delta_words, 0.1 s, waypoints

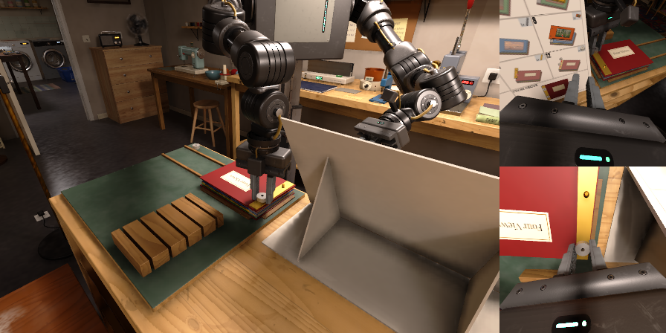R 30 356 506, 0 100 -1, 89 -1 -46, 25. L 226 278 543, -80 48 -35, -32 15 94, 15. Base. Camera 413, 0 48 88, 100 0 0

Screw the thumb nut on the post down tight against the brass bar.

R down 2 tipnear 1 ccw 27 open 4 L down 1 near 1 B500500500
